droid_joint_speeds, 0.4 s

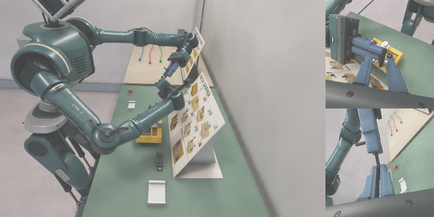R joints 53 29 -54 85 -46 63 -29, 462 24 240, -23 97 -10, 69 9 -71, 4. L joints 83 24 -74 61 -47 99 -115, 485 56 265, -52 -62 -59, -48 78 -40, 26. Torso joints 421. Base. Camera 435 -957 705, 3 85 -53, 100 -1 5

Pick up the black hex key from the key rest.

[0.00, 0.00, 0.00, 0.00, 0.00, 0.00, 0.00, 1.00, 0.00, 0.00, 0.00, 0.00, 0.00, 0.00, 0.00, 0.98, 0.000, 0.000, 0.000, 0.000]
